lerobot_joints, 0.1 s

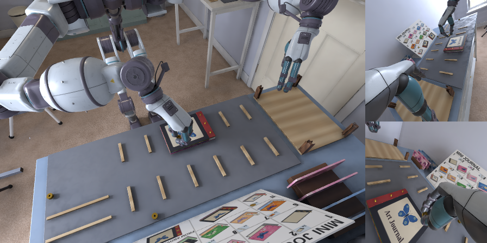R joints 117 33 -78 106 58 -74 48, 781 23 884, -1 -1 -100, 91 42 -1, 7, tips 21 42 154, 34 71 155, 9 68 153. L joints 104 76 -55 93 103 -71 -29, 733 490 942, -1 0 -100, -72 69 1, 119, tips 22 14 152, 30 -130 154, 6 -130 154. Torso joints 290. Base. Camera 1129 -100 1449, -56 23 -80, 41 91 -3
{"right_j1.pos": 117.5, "right_j2.pos": 33.4, "right_j3.pos": -78.4, "right_j4.pos": 105.8, "right_j5.pos": 58.5, "right_j6.pos": -73.7, "right_j7.pos": 48.4, "right_grip.pos": 6, "right_thumb_x.pos": 21.3, "right_thumb_y.pos": 42.4, "right_thumb_z.pos": 153.6, "right_index_x.pos": 33.9, "right_index_y.pos": 70.7, "right_index_z.pos": 154.7, "right_middle_x.pos": 8.7, "right_middle_y.pos": 68.1, "right_middle_z.pos": 153.5, "left_j1.pos": 104.1, "left_j2.pos": 75.5, "left_j3.pos": -55.4, "left_j4.pos": 93.4, "left_j5.pos": 102.9, "left_j6.pos": -71.5, "left_j7.pos": -28.9, "left_grip.pos": 100, "left_thumb_x.pos": 21.5, "left_thumb_y.pos": 13.6, "left_thumb_z.pos": 151.9, "left_index_x.pos": 29.9, "left_index_y.pos": -129.6, "left_index_z.pos": 153.6, "left_middle_x.pos": 5.8, "left_middle_y.pos": -130.1, "left_middle_z.pos": 154.5, "t1.pos": 290.1, "forward.pos": 0.0, "left.pos": 0.0, "turn_left.pos": 0.0}

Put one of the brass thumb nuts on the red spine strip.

{"right_j1.pos": 117.9, "right_j2.pos": 27.8, "right_j3.pos": -79.1, "right_j4.pos": 101.2, "right_j5.pos": 59.2, "right_j6.pos": -71.2, "right_j7.pos": 45.0, "right_grip.pos": 0, "right_thumb_x.pos": 22.0, "right_thumb_y.pos": 50.6, "right_thumb_z.pos": 151.6, "right_index_x.pos": 32.9, "right_index_y.pos": 66.1, "right_index_z.pos": 153.1, "right_middle_x.pos": 8.5, "right_middle_y.pos": 64.8, "right_middle_z.pos": 151.8, "left_j1.pos": 104.0, "left_j2.pos": 75.5, "left_j3.pos": -55.5, "left_j4.pos": 93.4, "left_j5.pos": 103.0, "left_j6.pos": -71.3, "left_j7.pos": -28.9, "left_grip.pos": 100, "left_thumb_x.pos": 21.5, "left_thumb_y.pos": 13.6, "left_thumb_z.pos": 151.9, "left_index_x.pos": 29.9, "left_index_y.pos": -129.6, "left_index_z.pos": 153.6, "left_middle_x.pos": 5.8, "left_middle_y.pos": -130.1, "left_middle_z.pos": 154.5, "t1.pos": 290.3, "forward.pos": 0.0, "left.pos": 0.0, "turn_left.pos": 0.0}
